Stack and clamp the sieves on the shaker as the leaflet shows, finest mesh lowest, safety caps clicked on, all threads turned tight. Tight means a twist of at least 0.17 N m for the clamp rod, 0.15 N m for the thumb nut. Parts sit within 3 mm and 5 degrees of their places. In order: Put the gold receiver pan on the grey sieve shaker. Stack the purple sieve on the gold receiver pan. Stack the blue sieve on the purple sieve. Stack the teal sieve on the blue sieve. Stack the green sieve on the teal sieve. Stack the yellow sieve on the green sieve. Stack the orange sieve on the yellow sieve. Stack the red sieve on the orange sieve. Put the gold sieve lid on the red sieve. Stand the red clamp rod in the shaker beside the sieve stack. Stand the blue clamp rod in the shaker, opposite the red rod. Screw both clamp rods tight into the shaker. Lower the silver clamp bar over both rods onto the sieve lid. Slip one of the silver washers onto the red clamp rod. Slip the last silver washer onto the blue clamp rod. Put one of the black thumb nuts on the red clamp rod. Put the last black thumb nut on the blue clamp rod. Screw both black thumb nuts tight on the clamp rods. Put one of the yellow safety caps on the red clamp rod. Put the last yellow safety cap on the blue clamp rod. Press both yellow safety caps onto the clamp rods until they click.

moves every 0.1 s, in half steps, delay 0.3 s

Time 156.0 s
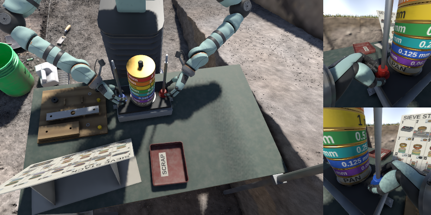C562 R465694365566570525536500407029t514521604i518560605m504565606e368629403 L515694374429571499498500600029t512479604i517435606m503440605e592640449

R524500479i500498500m499499500 L514498472i500500501
R528498505 L530498494i500498500m500501500
R521498513i500501500m499502501 L525498502t499498500i500498500m500499500
R515500509t503503500m500502501 L512496503t497494500
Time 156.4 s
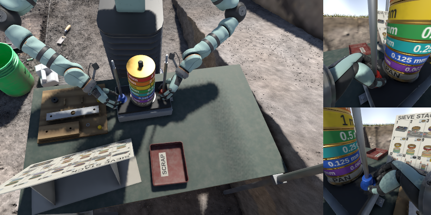C562 R460694359567570525536500407027t513519604i517559605m503557605e369625400 L508694370429571499499500600027t512481604i518442605m504440605e588643444

Rt504505500m500503501
Rt505507500 Lt497492499
Rt505508500
R512500502t505509500m500504502 L509498496t497491498
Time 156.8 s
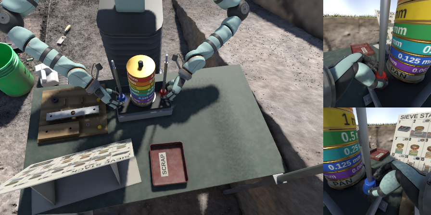C562 R463694360566570525536500407032t510514604i518559605m503557605e370627399 L511694370429571499499500600033t515486605i518441605m504441605e590640444

R526500504t505511499 L525498492t496490498
R530500514t505512499m500505502 L533498501t496489498
R511500532t505514498 L522498527t496487497
R490500537t503511498 L500498541t499490498
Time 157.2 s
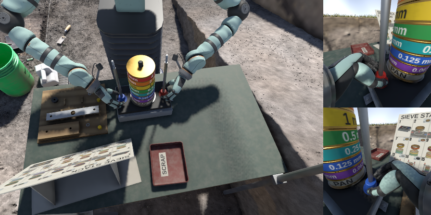C562 R464694360566571525536500407033t511513605i517560605m503558605e371627399 L512694370429571499499500600033t514486605i518440605m504440605e591640444

R474500520t499502500 L479496526t502501500
R465500500t497495501 L464496507t502505501
R458502494t497494501m499497500 L454498504t502506502i501505500
R462502488i500497500m499495499 L459498500t501504501i501508499m500503500
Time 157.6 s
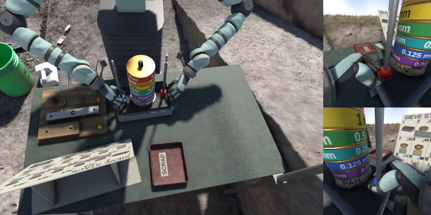C562 R467694365566571525536500407024t516525604i517560605m504564606e369630402 L516694373429571499499500600023t510475603i518440605m504440605e593638448

R486500471m499495499 L474498479i500508500m500506500
R509500466i500495499 L496496465i500503500m500507499
R524500485i500499500 L519498479i500499500m500503500
R532498508 L535498496m499500500
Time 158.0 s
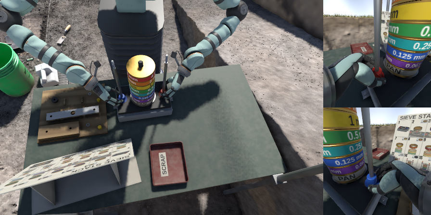C562 R460694363567570525536499407030t513520605i518563606m504562606e366627403 L509694373429571499498500600030t512480604i518439605m504435606e589644448

R539498516i500501500m499503501 L542498497m500499500
R536500519 L536498504t497494499
R515500535t504508499 L522498527t497491499
R490500539t503508499m500502500 L502498540t498493499
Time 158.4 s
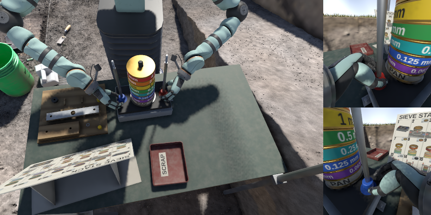C562 R463694360566570525536500407031t510515605i518559605m503558605e370626399 L511694369429571499499500600032t515486605i518441605m503442605e590640444

R473500518t501503499 L478496525t500498500
R464500498t499500500 L464496507t500501500
R456500495 L455496506
R461500490t499498501m499495500 L457498501i500507499
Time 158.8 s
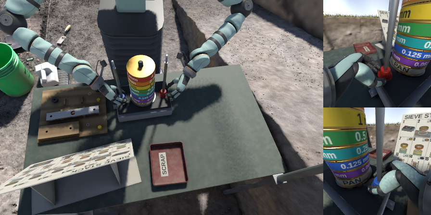C562 R467694365566571525536500407028t513520604i518559605m503561605e369630403 L516694373429571499498500600027t512480604i518440605m504441605e593638449

R486500471i499495500m499496500 L474498479i500507499
R511498465i499495499m499498500 L496498465t501500500i500503500m500506499
R527498486i500499500 L519498479i500499500
R532498508 L535498496m500501500
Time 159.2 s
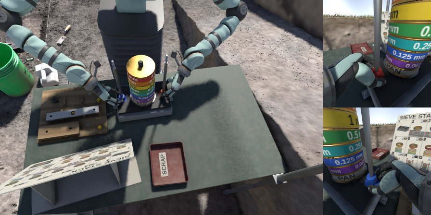C562 R460694363566570525536500407030t513520604i518563606m504560605e366627403 L509694373429571499498500600031t512481604i518439605m503436606e589644449

R539498516m500502501 L542496497m500499500
R536500519t505506499m500502501 L536496504t496494499
R514500533t505509499 L523498529t496491499
R488500538t504508499m500503501e474512526 L503500542t498493499
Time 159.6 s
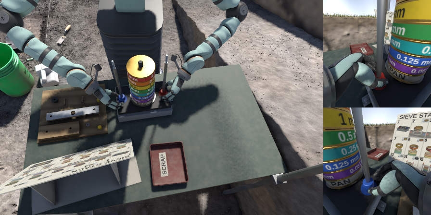C562 R463694360566570525536500407032t509514605i518559605m503558605e370626399 L511694369429571499499500600032t516486605i518441605m503441605e590641444

R471500519t501502500e478494514 L478496525t500498500
R462500499t499499500 L461496506t501501500
R456500495m499496499 L454498504i501505500
R463500490m499495499 L459498500i501507500
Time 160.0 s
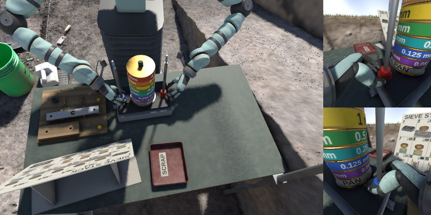C562 R467694365566571525536500407028t514520604i518559605m504561605e369630402 L516694374429571499499500600028t512480604i518440605m503440605e593638449

R486500471i499494499m499495499 L474498479i500507500m501506500
R511500465i499495499m499497500 L496498465i500502500m500507499
R527498486i500499499 L519498479m500502500
R532498508i500501500m499502501 L535498496i500499500
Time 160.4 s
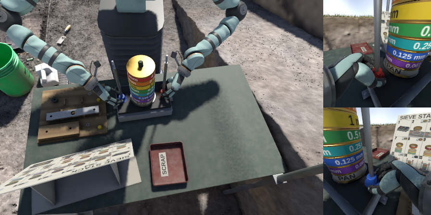C562 R460694363566570525536500407030t513519604i518563606m504561605e366627403 L509694373429571499498500600031t512481604i518439605m503436606e589644449

R539498516m499503501 L540496498t498497500i500499500m500499500
R536500519t505505501m499503501 L538496503t497494500m500499500
R515500535t506509500m500503501 L523498529t497491499
R488500538t504508500m500503501 L501498543t498492499
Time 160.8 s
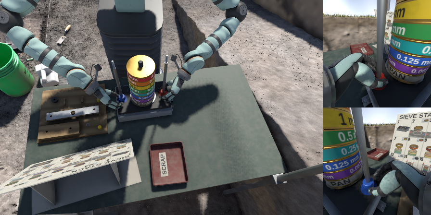C562 R463694360566570525536500407031t509515604i518559605m503557605e370626399 L511694369429571499499500600032t515486605i518441605m503441605e590641445

R471500519t500502500m500502501 L478496525t500498500
R465500500t499499500 L463496505t501501500
R458502494m499496499 L455498506
R462502488i500497500m499495499 L459498500i500507499e482522488
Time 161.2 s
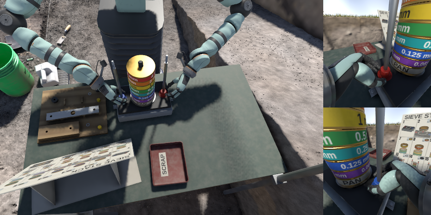C562 R467694365566571525536500407028t514520605i518560605m503561606e369630402 L516694374429571499498500600028t512480604i518439606m503441605e593639449

R483500470m499495499 L474498479i500507499m501506499
R509500466i500495500 L496498465i500503499m500507499
R527498486i500499500 L519498479i500499500m500502500
R532498508 L533498497
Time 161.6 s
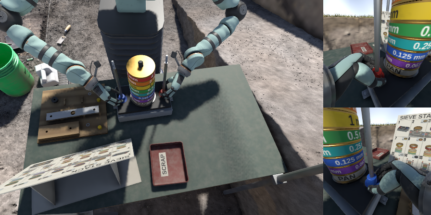C562 R460694363567570525536500407030t513519605i518563606m504561605e366627403 L509694373429571499498500600031t513481604i518439606m503436606e589644449

R539498516m500503501 L540496498m500499500
R536500519t503505500 L538496503t496494499m500499500
R514500533t504509500 L524498527t496491499
R488500538t503508499m500502501 L503498542t498492499
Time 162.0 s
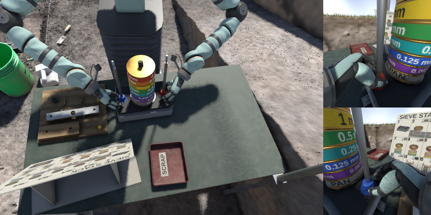C562 R463694360566570525536500407032t510514605i518559606m503558605e370626399 L511694369429571499499500600032t516486605i518441605m503441605e590641444

R471500519t501503500 L479496526t500498500
R463500500t499499500 L462496507t501501500
R458500494t499498500 L454498504i501505500
R462500488m498494498 L457498501i501507500
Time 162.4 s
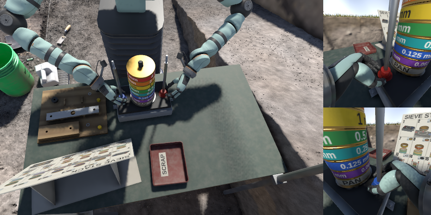C562 R467694365566571525536500407028t513520605i518559606m504561605e369630402 L516694373429571499499500600027t512480604i518440605m504440605e593638449

R483500470i499495499 L474498479i500507499m500506499
R509500466i499495499m498497499 L496498465i500503499m500507499
R527498486i500499499 L519498479i500499500m500502500
R527498508m500502501 L529498496
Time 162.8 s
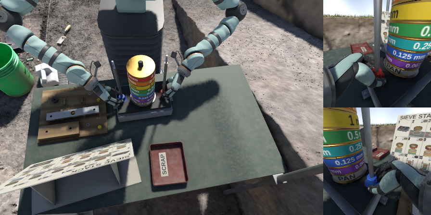C562 R460694363566570525536500407030t513519605i518563606m504561605e366627403 L509694373429571499498500600031t512480604i518439606m503436606e589644449

R519498514i500501500m500503502 L520496502m500499500
Rt504504500 L512496502
Rt505506500m500502502 Lt497493499
Rt505507500m500503501 Lt497492499
